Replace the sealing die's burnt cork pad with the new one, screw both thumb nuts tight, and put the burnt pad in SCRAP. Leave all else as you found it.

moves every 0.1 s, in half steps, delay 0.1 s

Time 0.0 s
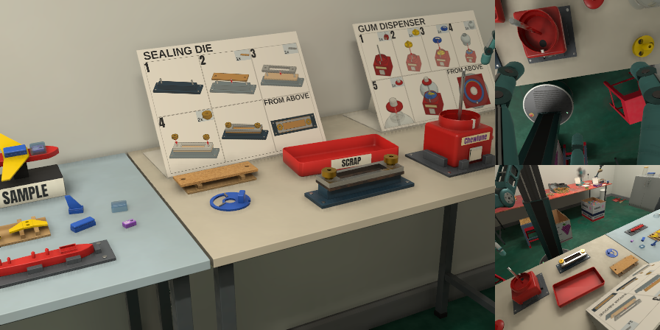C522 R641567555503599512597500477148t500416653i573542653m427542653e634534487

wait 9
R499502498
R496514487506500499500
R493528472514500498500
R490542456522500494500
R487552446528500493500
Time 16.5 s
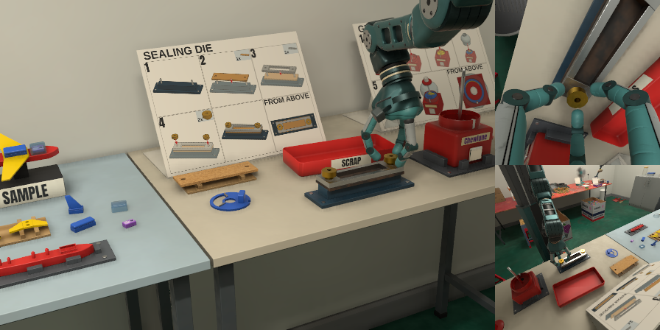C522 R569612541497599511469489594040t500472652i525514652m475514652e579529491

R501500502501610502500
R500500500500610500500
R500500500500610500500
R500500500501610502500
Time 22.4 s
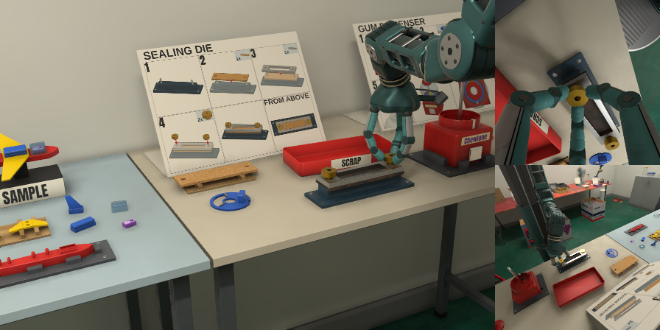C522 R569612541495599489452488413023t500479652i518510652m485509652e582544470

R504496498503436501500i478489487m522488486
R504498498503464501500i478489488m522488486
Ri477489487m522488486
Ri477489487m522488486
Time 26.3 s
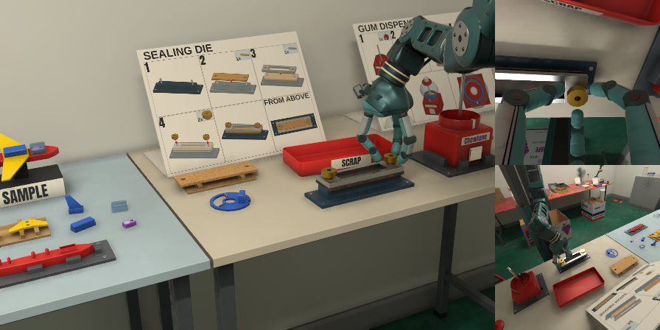C522 R569611541511599498599489490041t500472652i525514653m475514652e588542475

R500500500502608499500
R500500500502592499500
R500500500500570500500
R500500500500540500500
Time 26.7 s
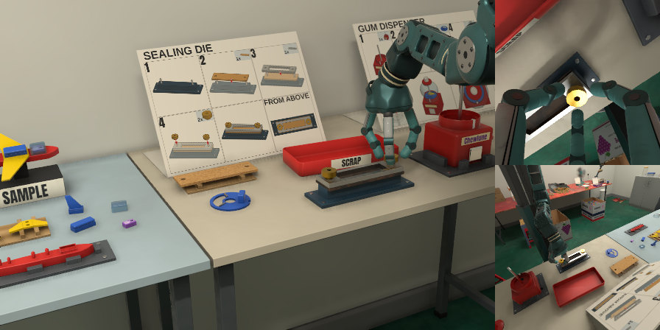C522 R570611541507599492564489424041t500472652i525514653m475514652e587546468

hold
hold
R499500498500500500500
hold
Rt500501500i498499500m501499500
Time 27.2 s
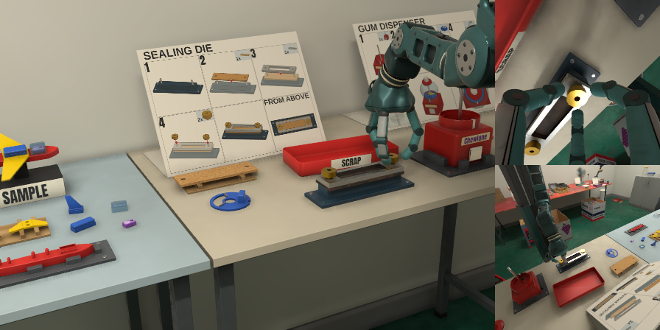C522 R569611541505599491550489414041t500472652i525514653m475514652e587546466

Rt500505500i495497500m504498500
hold
R500500500500498500500t500505500i495497500m504498500
Rt500505500i495497500m504498500
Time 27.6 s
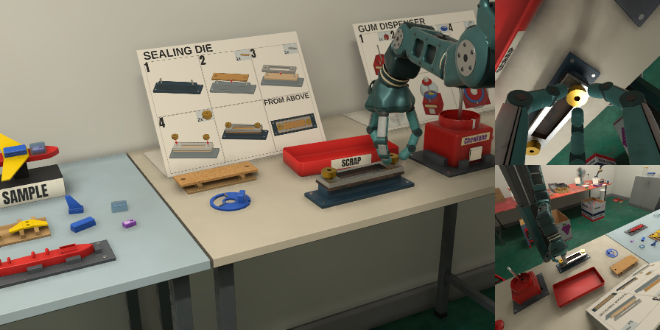C522 R569611541505599491550489414032t500476652i521512653m478513652e587546466

R500500500500496500500t500502500i495497500m504498500
R500500500500496500500t500499500i499500500m504498500
R499500498500490500500i500500499m504498500
R499500498500480500500t500503499i496497498m502499499
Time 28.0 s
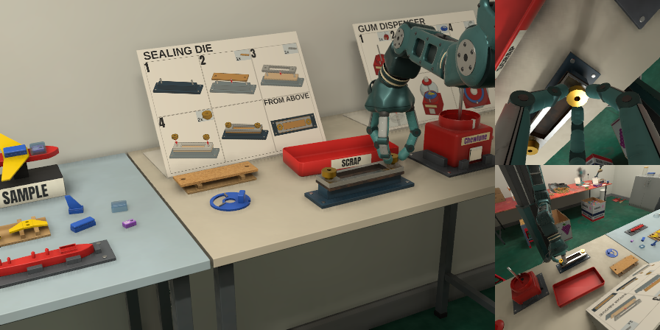C522 R569611541505599491553489416028t500476653i519511654m482511653e587546467

R500500500500448500500t500511496i487492494m509495495
R500500500500412500500t500515494i481489491m514492492
R500500500500394500500t500515494i481489490m515492492
R500500500500390500500t500516493i480488489m516491491
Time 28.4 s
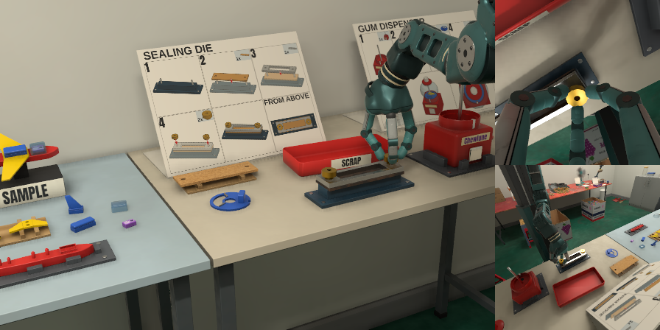C522 R570611541509599494585489448024t500478652i518510653m484509652e588545469

R497498499500388500500t500518492i478487487m517490490
R497498499498388501500i477486486m518489489
R497500499498390501500t500518491i477486486
R497500499500390500500i477486486
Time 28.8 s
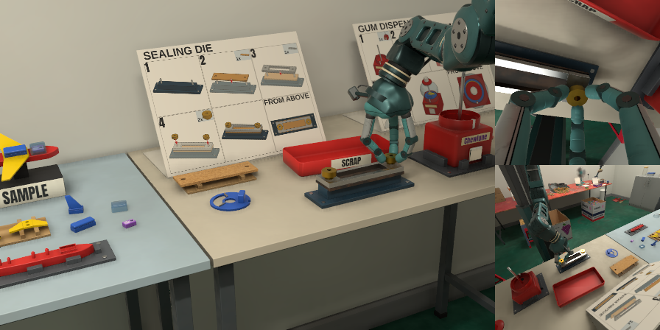C522 R570611541510599503596489527024t500478652i518510653m484509651e588540478

R497498499500390500500
R499498498499388498500
R498498496499388498500
R498498496499388498500i477485486
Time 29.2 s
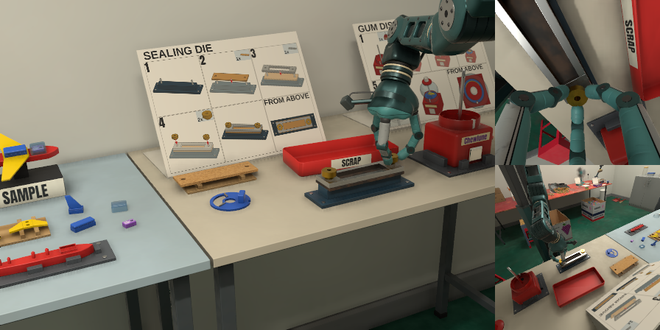C522 R570611541504599510546489588024t500479652i518510653m484509651e585533487

R498498496499388498500i477485486
R498498496499388498500i477485486
R498498496501388497500i477485486
R498498496501388497500i478485486
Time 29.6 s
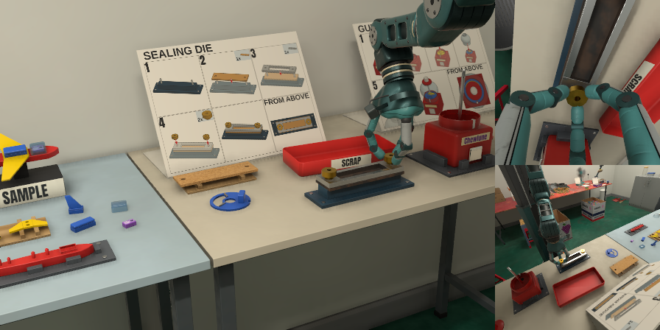C522 R570611541495599510467489594024t500479652i518510653m484509651e581529491

R500498496501388497500i478485486
R500498496501388497500t500518492i478485486
R500500496501388497500i478485486
R501500497502388499500i478485486
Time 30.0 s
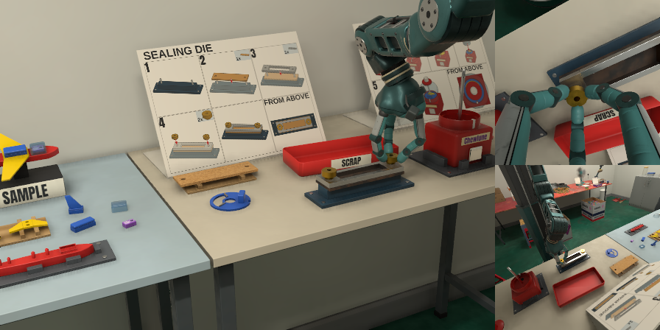C522 R569611541489599504409489540024t500478652i517510653m484509651e578533486

R501498497502388499500i478485486
R501498497504388498500i478485486
R501500497504388498500i478485486
R501500497503388501500i479485486
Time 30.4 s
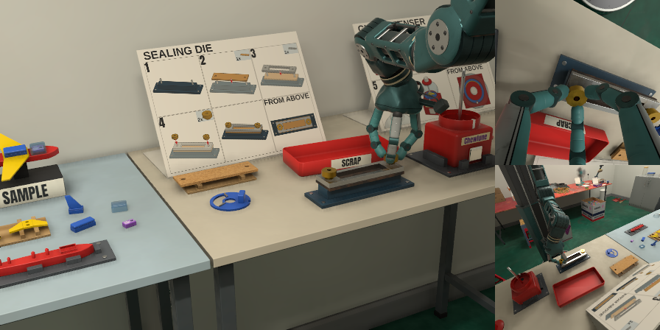C522 R569611541490599495409489461024t500478652i517510653m484509651e579540476

R501498497503388501500i479485486
R502498499503388501500i479485486
R502500499503406501500i479485486
R502498499503430501500i479484487
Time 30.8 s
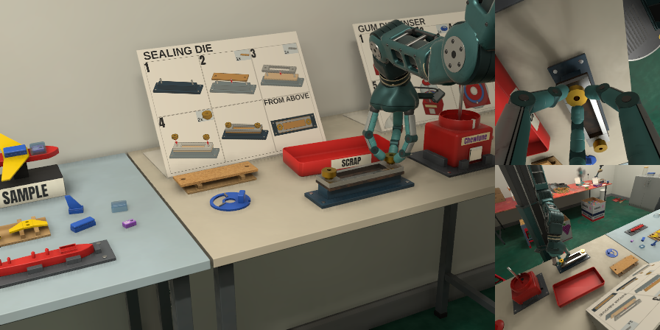C522 R569611541496599489465488407024t500478652i517510653m484509651e583545468

R503498501503458501500i479484487
Ri479484487m518490490
Ri479484486
Ri479484486
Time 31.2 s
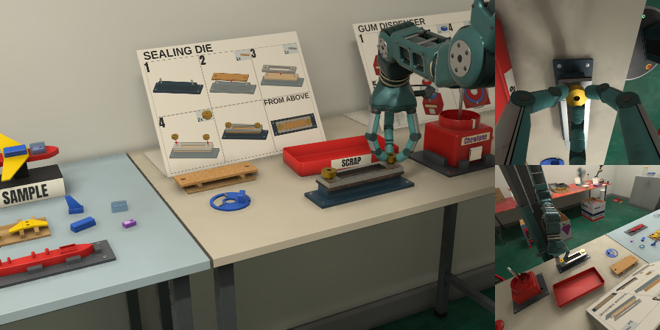C522 R569611541499599489490489401024t500478652i517510653m484509651e585546466

Rt500516493i482486489m515491492
R503498501502504499500t500507497i492494496m507496497
R503500501502508499500t500499500i501500500m499500500
R503500501500516500500t500499500
R503500501500528500500t500498500i501501500m499501500
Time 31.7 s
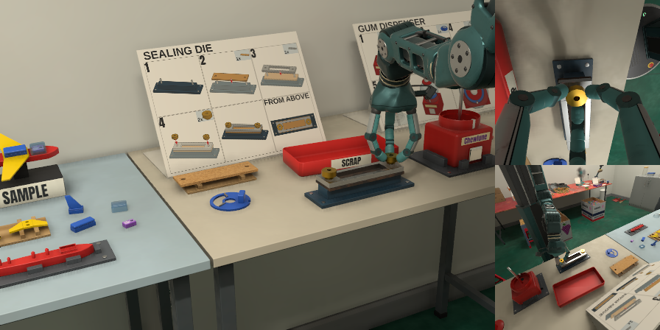C522 R569611541499599490486489402027t500476653i518511653m482510652e584546466

R502500499500558500500t500498500i502501500m499501500
R500500500500588500500t500496500i504503500m497502500
R501500502500606500500t500495500i506503500m494503500
R501498502500610500500t500497500
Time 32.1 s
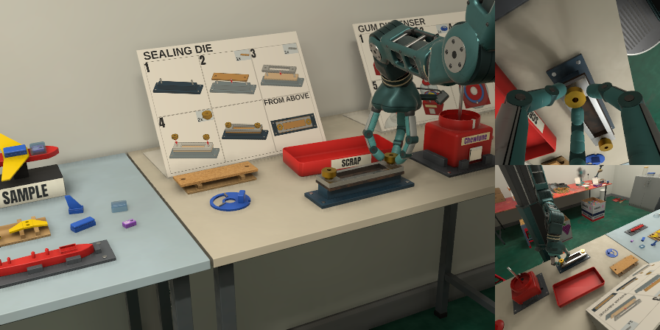C522 R570611541493599491441489420033t500473653i521512653m480512652e583545468

R498498501500610500500
R498500501499608498500t500501500
R500500500499610498500
R500498500499610498500
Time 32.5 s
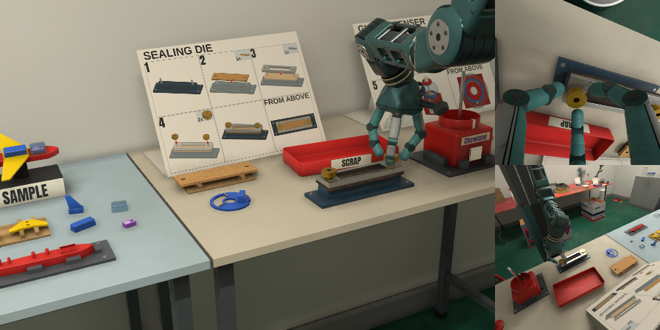C522 R570611541489599499401489488041t500471653i525514653m475514652e579540476

R499498498500610500500
R499498498500610500500
R500500500498610501500
R501500502498610501500
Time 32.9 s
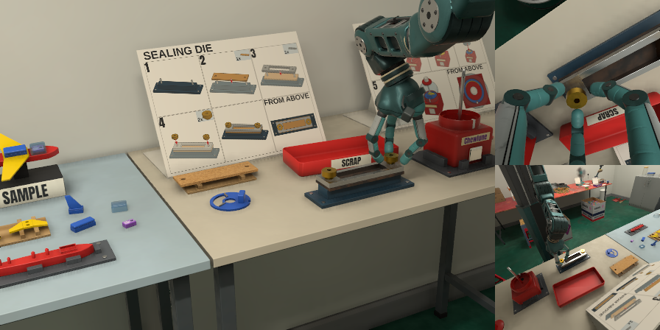C522 R569611541492599507424489564040t500472653i525514653m475514652e578533486

R500500500500608500500
R500498500500610500500
R499498498500610500500
R500500500500610500500
